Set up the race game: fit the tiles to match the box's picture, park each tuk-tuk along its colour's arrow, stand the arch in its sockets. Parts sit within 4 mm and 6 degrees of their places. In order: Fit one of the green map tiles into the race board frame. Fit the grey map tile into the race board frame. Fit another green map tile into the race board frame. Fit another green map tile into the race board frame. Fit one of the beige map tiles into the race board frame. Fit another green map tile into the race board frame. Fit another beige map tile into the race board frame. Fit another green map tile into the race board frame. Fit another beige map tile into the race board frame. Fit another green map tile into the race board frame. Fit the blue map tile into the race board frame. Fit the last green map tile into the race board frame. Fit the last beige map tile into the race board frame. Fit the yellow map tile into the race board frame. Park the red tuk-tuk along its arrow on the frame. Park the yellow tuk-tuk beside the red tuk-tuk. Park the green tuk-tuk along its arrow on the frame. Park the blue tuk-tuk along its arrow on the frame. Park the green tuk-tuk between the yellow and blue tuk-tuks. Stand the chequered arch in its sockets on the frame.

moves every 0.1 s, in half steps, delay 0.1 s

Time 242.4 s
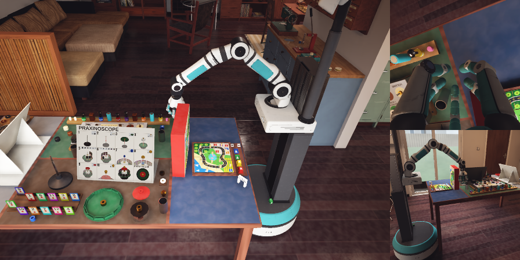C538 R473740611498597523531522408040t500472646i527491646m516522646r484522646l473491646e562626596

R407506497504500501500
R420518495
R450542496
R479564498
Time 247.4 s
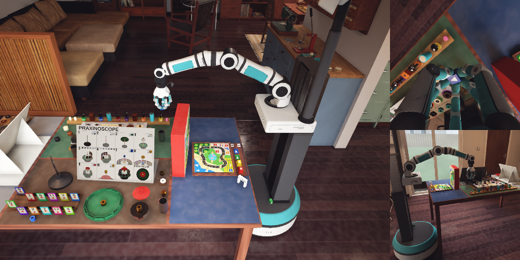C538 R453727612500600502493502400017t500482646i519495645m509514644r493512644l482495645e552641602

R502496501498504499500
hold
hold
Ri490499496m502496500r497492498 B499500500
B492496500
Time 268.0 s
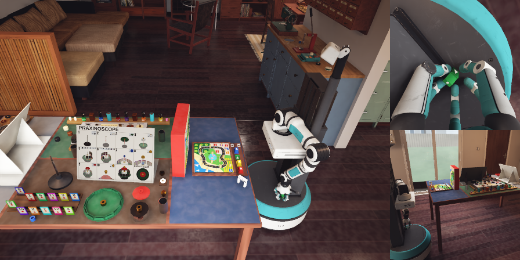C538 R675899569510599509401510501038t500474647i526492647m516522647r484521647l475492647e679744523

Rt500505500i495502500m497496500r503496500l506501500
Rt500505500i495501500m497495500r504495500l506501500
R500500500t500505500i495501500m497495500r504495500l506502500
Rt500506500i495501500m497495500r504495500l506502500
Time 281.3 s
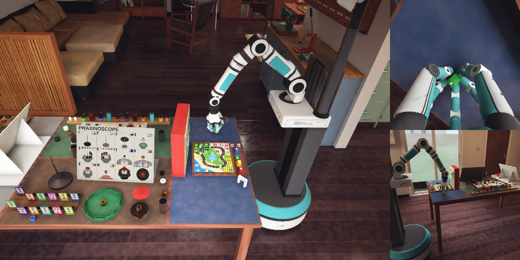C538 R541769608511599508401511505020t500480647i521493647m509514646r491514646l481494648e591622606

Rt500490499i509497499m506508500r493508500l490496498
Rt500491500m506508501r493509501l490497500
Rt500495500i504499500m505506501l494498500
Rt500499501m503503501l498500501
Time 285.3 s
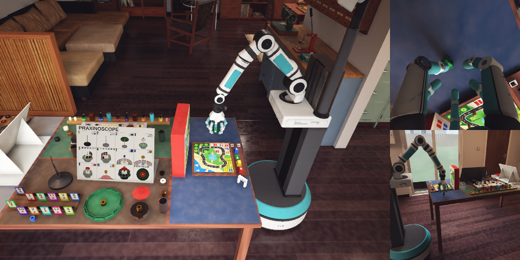C538 R542764600500600501494501400060t500467644i538488646m524533646r476532646l462488646e597616604

R503510520t500488504
R504514519t500486505
R502516516t500488504
R501510515t500498501
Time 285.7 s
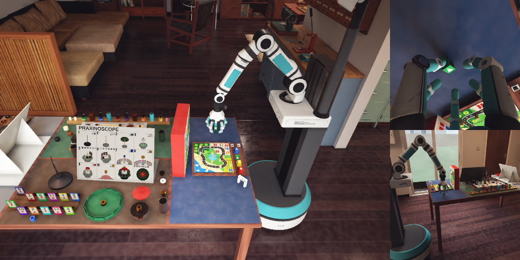C538 R542765604500600501494501400068t500455648i538488646m524533646r476532646l462488646e597616606

R502502516t500504498
R504500512t500506498
R503496510
R502492511t500506499i497501500m498497500r502497500l504501500
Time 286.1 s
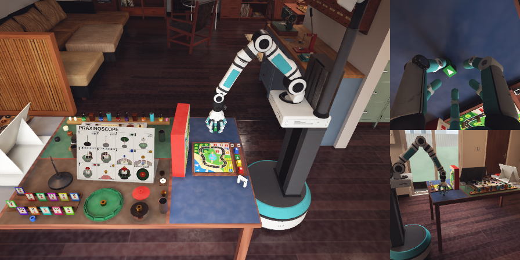C538 R542766606500600500494500400065t500458647i538488646m524533646r476532646l462488646e596617608

R503486514t500506500i496501500m497496500r503496500
R502476511t500505500l504501500
R502466505t500505500i496501500m498497500r503496500l504501500
R502470501t500505500i496501500m498497500r503496500l504502500
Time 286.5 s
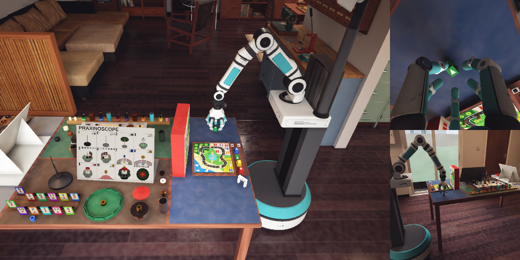C538 R542763608500600500494500400055t500465647i534489646m521529646r479529646l466489646e598615609

Ri496501500m498497500l504501500
Rt500501500i499500500m499499500l502501500
Rt500505498i494502498m496494498r504494498l507502498
Rt500501500i499501500m500499500r501499500l501500500
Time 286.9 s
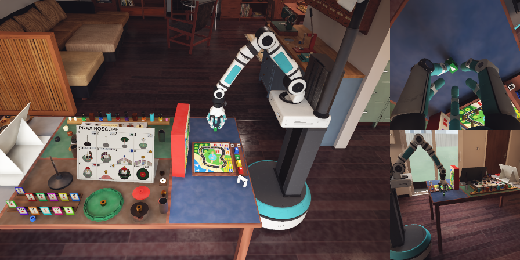C538 R542760608500600500494500400048t500469647i531490646m519526646r482525646l470490646e600613609

R501506509t500502501i497501501m498497501r501499501l502501501
R502518518500498500500t500501500i498501500m499499500r501498500l502501500
R501530520t500500501i501500500m501501500r500500501l499500500
R501538515t500501500i499500500m499499500r500499500l501500500
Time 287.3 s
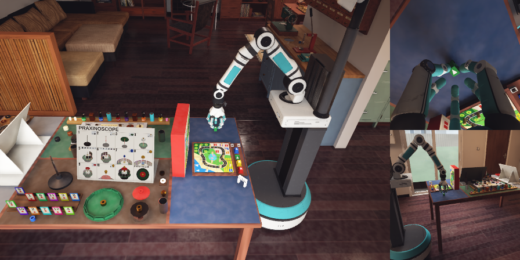C538 R542763610500600500495500400041t500472646i527491646m517523646r484523646l473492646e599614610

R501532509t500504500i497501501m498498501r502497500l503501500
R503520503t500506500r503496500
R504510501t500505500i496501500m497496500r503496500l504501500
Rt500505500i495502500m497496500r503496500l504501500
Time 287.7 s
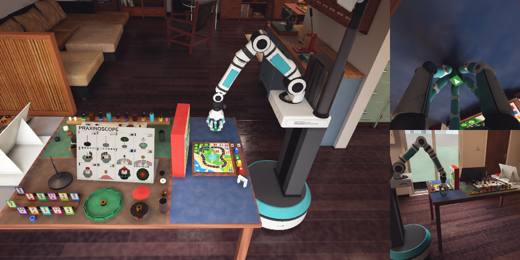C538 R542769612500600500495500400035t500476647i525492647m516522647r485520647l476492646e595618611

R502500501t500505500i495502500m497496500r503496500l504501500
R502498501500498500500t500501500i495502500m499498500r504496500l504501500
Rt500500499i494502499m500500499r500500499l504502500
R502500501500500500500i494502500m500500499l504502500
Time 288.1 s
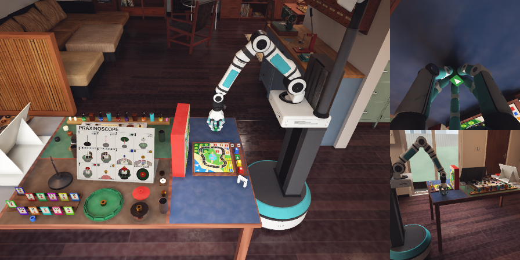C538 R542769612500600500496500400028t500479647i520494647m514520647r488517647l480493647e594619611

Ri499500499l505502500
Rl505501500
Rt500501499i496501498m499498499r502498499l503500498
Rt500506497i489503495m495492496r505493496l508502495
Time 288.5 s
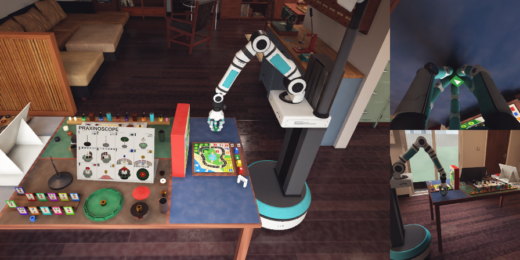C538 R542769612500600500496500400030t500478646i519494646m514520647r487518646l484495647e594619610

Rt500509496i484505493m492489494r508489494l512504493
Rr507491495l512503493
Rt500506497r506494496
Ri485505492m494490495r506498498l511500494
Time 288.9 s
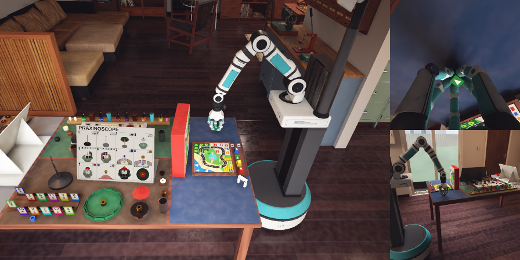C538 R542769612501600500496500400022t500482645i517495647m512519646r489512644l485497645e594619610

Rt500505498
Rl511499495
hold
Ri485505491m495489494r507498497l511498494
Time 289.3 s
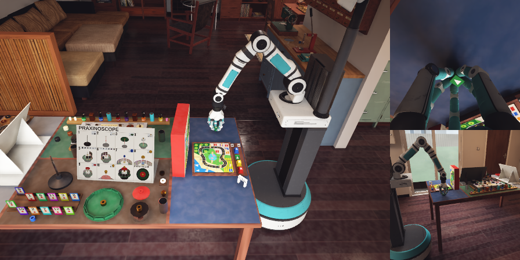C538 R542769612501600500496500400022t500482645i516495647m512519646r489512644l485497645e594619610

R504494501
R504480501
R503462497i484506491r507499498l511497495
R509446482
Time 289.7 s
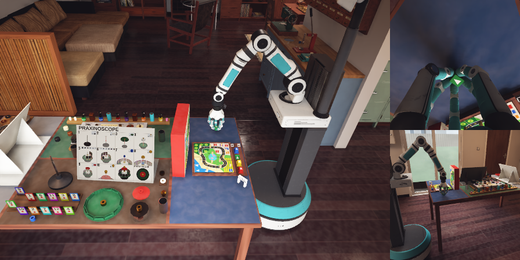C538 R543767612500600500496500400022t500482645i517494647m512518646r489512644l485497645e595618610

R518440458502502501500
R532450429502506501500
R541464404503508499500i483506490r507501498l511496495
R546480391503510497500t500506497i483506489r507500498l512496494
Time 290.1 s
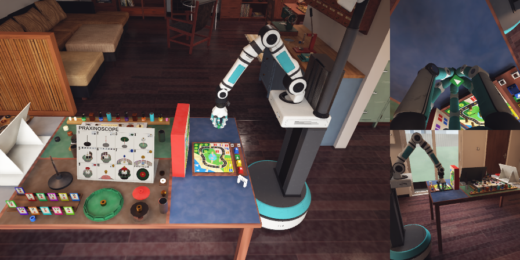C538 R547756600500600501493501400022t500482645i517494647m512518645r489512644l485496645e604610606

R545490387503510497500t500507496i481507488m494488493r509499497l514497493
R547496387505510498500t500509495i479508486m493486492r510497496l516497492
R547496387505512498500m492485491r510497495l517497491
R547498387503512499500
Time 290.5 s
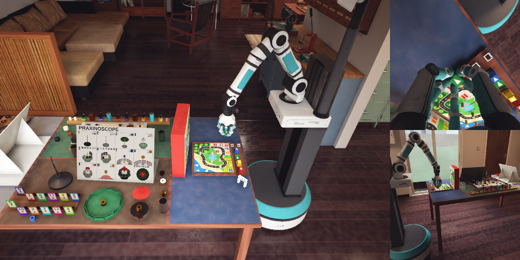C538 R556754576502600506485506401021t500482645i516494647m513518645r490512644l486496645e610608594

R547498387503510499500
R547498387503510497500r510498496l516496491
R543504392503510499500
R537516414501510498500
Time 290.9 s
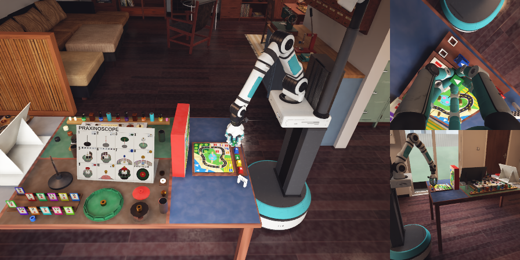C538 R566754551503600509478510403021t500482645i517494647m512518645r490512644l486496645e614609581

R527528440501506498500
R513538471r510499497l516495492
R504540491t500506497i481507488m494488494r508502499l512494495
R502528501t500505498i483506490m495490495r506503500l510494496
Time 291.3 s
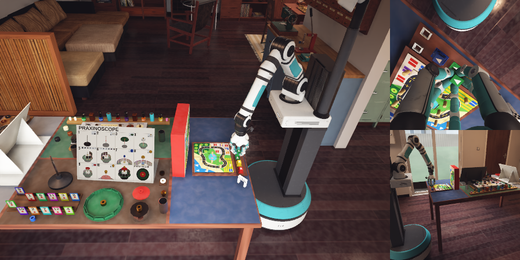C538 R570761540504599510474511404021t500482645i517494647m512518645r490512644l486496645e613614572

R501514503
R501504503r507502499l511495495
Ri482507489r507501498
R502498501
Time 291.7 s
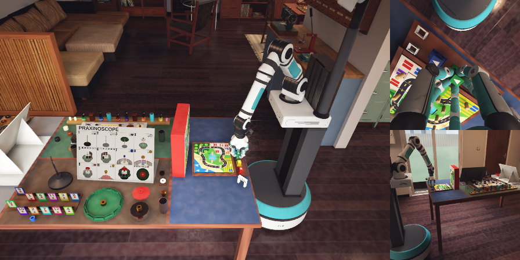C538 R570764540504599510474511404022t500482645i517494647m512518645r490514645l485496646e611616570

hold
R502498501497500501500
R500500500494500500500
R500504500491500501500
R501512503
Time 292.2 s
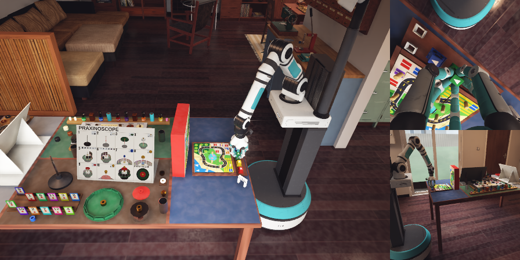C538 R570764540504600507474508404022t500482645i517494647m512518645r490514645l485496646e611616570

R501514503
R501510503
hold
R502502501
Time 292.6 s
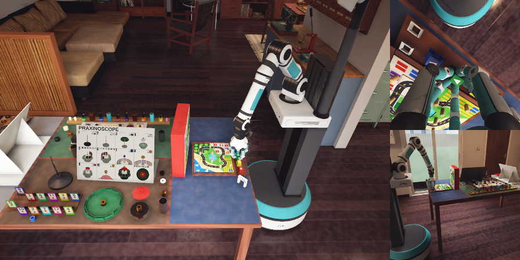C538 R570767540504600505474506404022t500482645i517494647m512518645r490514645l485496646e609617570

R502502501
Rt500506497i483507489m496489495r506500499
Ri481508488r507499498l512496494
Ri482507489r506500498l511496495
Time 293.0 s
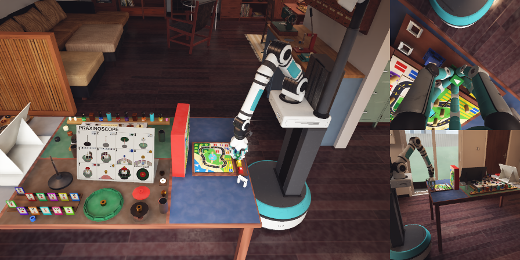C538 R570767540504600505474506404022t500482645i517494647m513518645r490514645l485496646e609618570

Ri483507489
Rt500504498i489505494m498493497r504500499l507498497
Rt500501500i497501499m499498500r501500500l502499500
Rt500499500i501500500m500501500r500501500l500499500
Rr500501500l499499500
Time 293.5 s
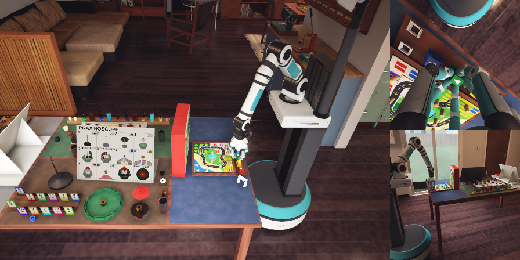C538 R570767540504600505474506404023t500482645i517494647m513518646r489514645l485496646e609618570

Rt500499500m501500500r500501500
Rt500499500i500500499m501500500r499501500l499499500
Rt500498500i501500500m501501500r499502500
R503496503t500497500i502499500m502502500r499503500l497498500
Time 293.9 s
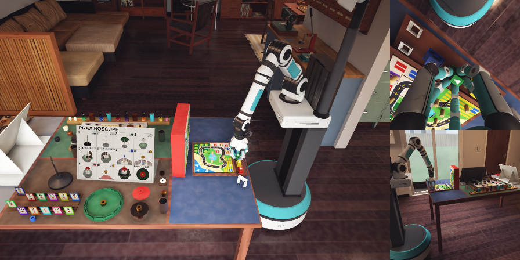C538 R570767540504600505474506404026t500480645i519494647m514519646r488515645l483496646e609618570

R503492503m501502499r499501500l499499499
R504490501t500495500i505498499m503504499r497504500l494498499
R504490501t500497501m502502501r498503501l494498501
R502490501t500494501i507498500m504504501r496506501l491497501
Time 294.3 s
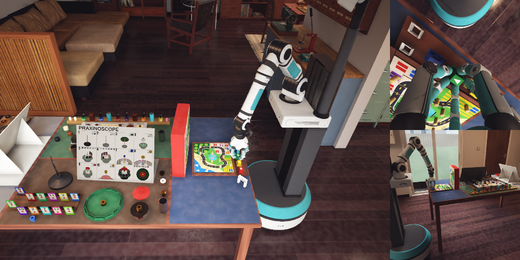C538 R570766540504600505474506404032t500476645i521493647m515522645r487517645l481494645e610617570

R502488501i506499500
R502484501m501502500
R502480501m499500500r498502500l498499500
R501474503
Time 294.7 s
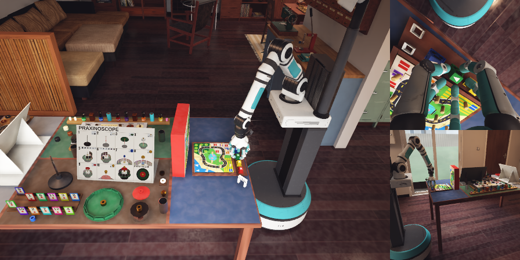C538 R571764540504600505474506404043t500471646i528491646m519525646r483523646l473492646e611616571

R501472503
R501474503
R503480503
hold
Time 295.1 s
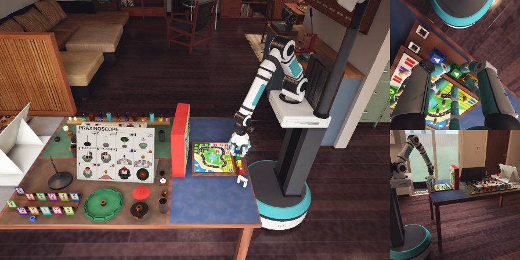C538 R570759540504600505474506404044t500470646i528491646m517525646r482524646l472491646e613613573

R502496501
hold
hold
R502486490500488500500r500501500
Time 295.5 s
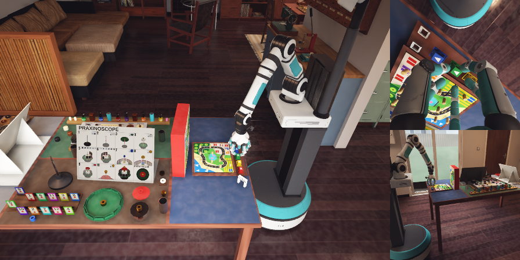C538 R571758540504600505474506404044t500470646i528491646m517525646r482524646l472491646e614612574

R499476474498474499500t500503499i495501499m498496499r503497499l505501499
R498474437496456500500t500501500i499500500m500499500r501500500l501500500
R495480402494440500500t500502499i497501499m498497499r502498499l503501499
R495484380494432500500t500499501i502500501m501501501r499501501l498500501
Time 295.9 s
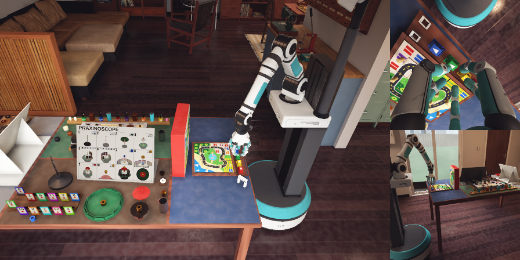C538 R570754533503600504492505400040t500472646i526491646m517523646r484523646l474491646e616612572

R494486376496432500500
R493486378495432502500m501501501
R495488385493434502500
R496496409495444502500
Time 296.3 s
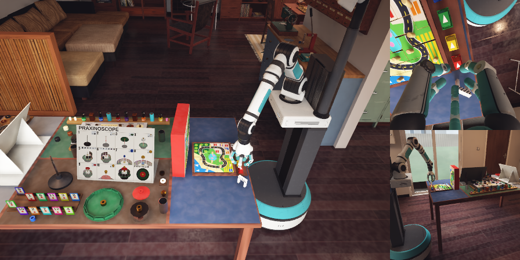C538 R568752507501600503541502409042t500471647i528492647m517523647r483524647l473492647e616619561

R498502437496456500500
R499508470497474501500
R499510491497490501500
R502506501
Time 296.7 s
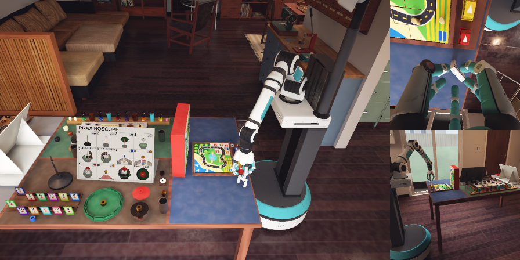C538 R567752492500600501568500427043t500471647i528491647m517523647r483524647l473492647e615625554

hold
hold
R501508503
R502520501
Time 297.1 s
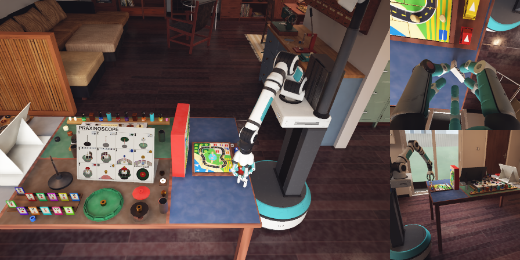C538 R567753492500600500569500428043t500471647i528491647m517523647r483524647l473492647e615625554

R502530501
R502532501t500502500i498500500m499498500r501498500l502500500
R501526503t500506500i495501500m497496500r503496500l505501500
R503516503i495501500m497496500r503496500l505501500
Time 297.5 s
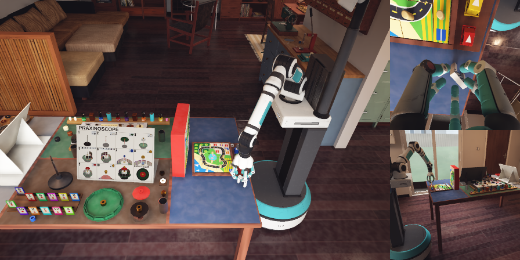C538 R567760491500600500569500427041t500472647i527491647m517523647r483523647l473492647e614629552

R501506503t500506500i495502500m496496500r503496500l505502500
R502502501t500506500i495502500m496495500r503496500l506502500
Rt500506500i494502500m496495500r503495500l506502500
Rt500506500i494502500m500500499r501500500l506502500
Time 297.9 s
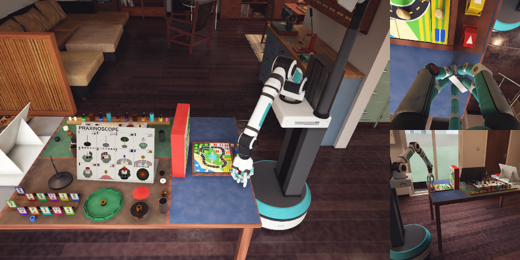C538 R567762492500600500569500427028t500480647i521493647m514518647r486518647l480493647e613630551

Rt500501499i494502499l506502499
Ri494502499l506502499
Ri494502500l506502500
Rt500499500
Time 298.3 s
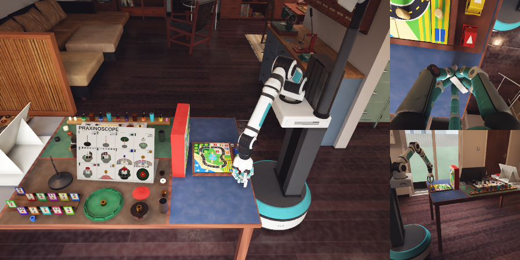C538 R567762491500600500569500427028t500482646i514496647m514518647r486519647l486496647e613630551

Rt500503499i496501497m496496498r504495497l504501497
Rt500508496i489503492m492491494r508489493l511503492
Rt500512494i483505488m489486491r512484490l517505488
Rm489487491l517505488
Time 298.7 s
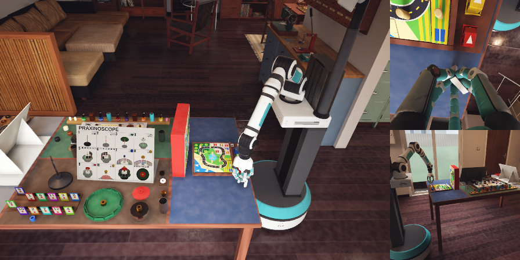C538 R567762492500600500569500427020t500485645i513497646m513515645r487514645l488497646e613630551

Ri483502489m489492493r511492493l517502489
Rm489494494r511494494l516501490
R501494503i483501490
R501482503r512494494l516500490
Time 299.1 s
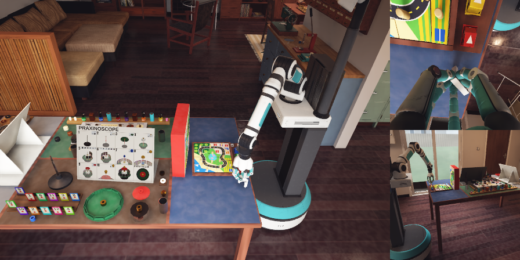C538 R567762492500600500569500427016t500487644i513498645m513512644r488511644l488498645e613630551

R502466505i483500490m488494494r512495494l517500490
R503448520500498500500
R501438541502494501500
R500444573500484500500i483499490m488495494r513495494l517499490
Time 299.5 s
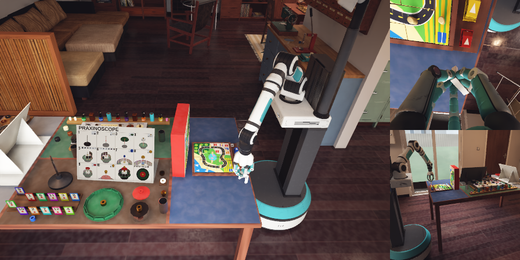C538 R567754494500600500570500428016t500487644i513498645m513512644r488511644l488498645e615626554

R500460601500472500500
R500476618500464500500
R500488622500460500500i482498490m487496494r514496494l517498490
R501496625500460500500
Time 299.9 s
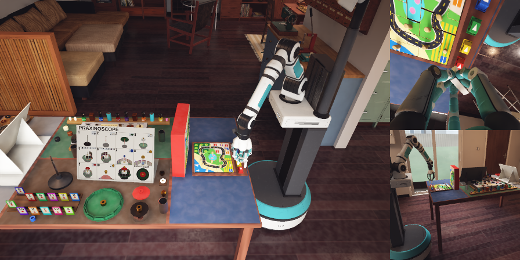C538 R567747515500600499583500445015t500487644i513498645m513512644r488511644l488498645e618614566

R501498625502458501500
R500498624502458501500i482498490m486497495r515497494l518497490
R500498624500458500500
R500498624500458500500
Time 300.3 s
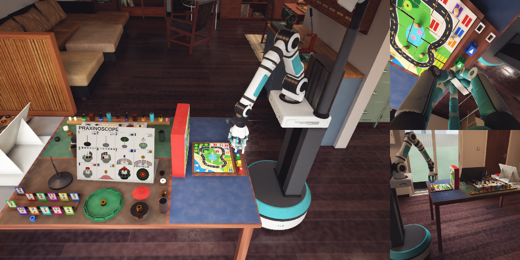C538 R567747541500600499596500472016t500487644i513497645m513512644r488511644l488497645e619606579

R501502620501460503500i482497490m485497494l518496490
R502516601502466501500
R502528578502476501500r516498494l518495490
R500538545502486501500i481496489m485498494
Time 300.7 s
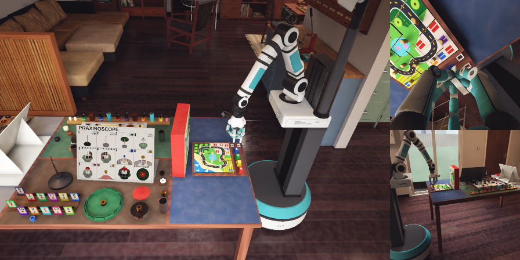C538 R567749565500600499600500498015t500487644i513497646m513512644r488511644l488497645e620602590

R500540517
R501532503
R502518501
Rt500508495i481495489m484499494r516499494l519495489
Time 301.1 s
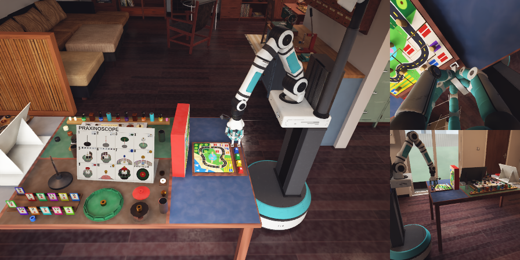C538 R567757568500600499600500502015t500487644i513497646m513512644r488511644l488497645e614606590

R501500503
hold
hold
R502500501498504499500l519494489
R502504501497508497500
